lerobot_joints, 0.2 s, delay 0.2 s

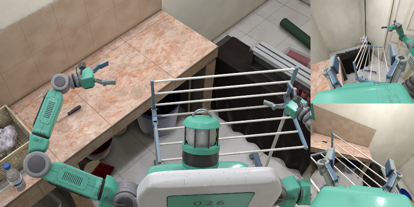R joints 152 99 77 137 -79 -44 -169, 375 -351 529, 82 56 -7, 57 -81 13, 116. L joints 149 70 56 93 2 -56 126, 476 330 594, 28 -96 -3, -95 -28 16, 116. Torso joints 231. Base. Camera -669 139 1821, 62 1 -79, -3 -100 -4
{"right_j1.pos": 151.7, "right_j2.pos": 99.5, "right_j3.pos": 77.1, "right_j4.pos": 136.7, "right_j5.pos": -79.2, "right_j6.pos": -44.3, "right_j7.pos": -169.2, "right_grip.pos": 100, "left_j1.pos": 148.7, "left_j2.pos": 70.1, "left_j3.pos": 55.8, "left_j4.pos": 93.2, "left_j5.pos": 2.5, "left_j6.pos": -56.2, "left_j7.pos": 125.5, "left_grip.pos": 100, "t1.pos": 231.5, "forward.pos": 0.0, "left.pos": 0.0, "turn_left.pos": 0.0}

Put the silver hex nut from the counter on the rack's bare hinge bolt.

{"right_j1.pos": 151.8, "right_j2.pos": 99.5, "right_j3.pos": 77.1, "right_j4.pos": 136.8, "right_j5.pos": -79.2, "right_j6.pos": -44.3, "right_j7.pos": -169.2, "right_grip.pos": 100, "left_j1.pos": 141.9, "left_j2.pos": 70.8, "left_j3.pos": 50.8, "left_j4.pos": 93.6, "left_j5.pos": 4.7, "left_j6.pos": -36.3, "left_j7.pos": 121.7, "left_grip.pos": 100, "t1.pos": 231.5, "forward.pos": -0.1, "left.pos": -0.1, "turn_left.pos": 0.0}
